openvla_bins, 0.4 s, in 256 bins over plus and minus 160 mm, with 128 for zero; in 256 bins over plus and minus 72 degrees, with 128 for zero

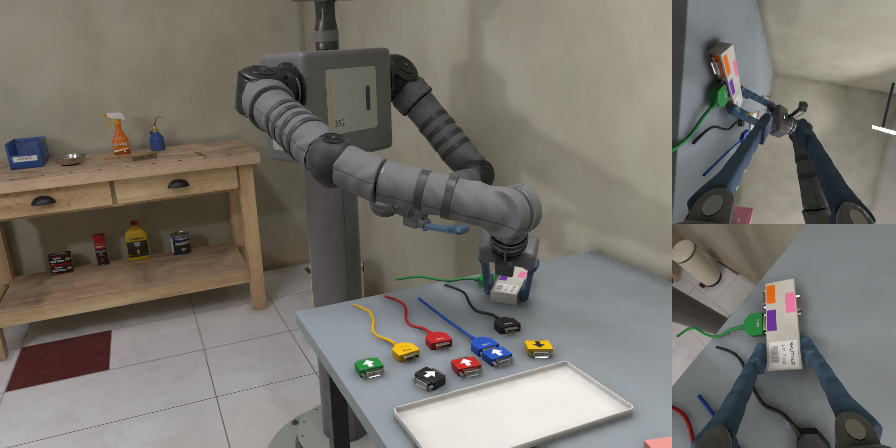R 341 128 1121, 21 60 77, 91 16 -37, 51. L 266 -15 1205, 58 21 -79, -6 -95 -30, 38. Camera 492, -6 -96 -29

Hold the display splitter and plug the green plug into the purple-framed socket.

128 129 128 128 128 128 145 128 128 128 128 128 128 79
